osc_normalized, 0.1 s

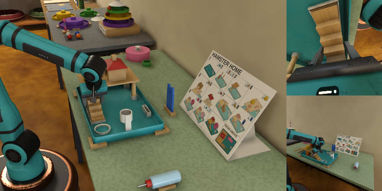R 353 -224 63, 15 40 -90, -94 34 0, 68. Base. Camera -215 -1269 739, 56 68 -48, 77 -64 0

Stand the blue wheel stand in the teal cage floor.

[-0.003, -0.002, 0.044, 0.000, 0.000, 0.000, -0.23, 0.000, 0.000, 0.000]
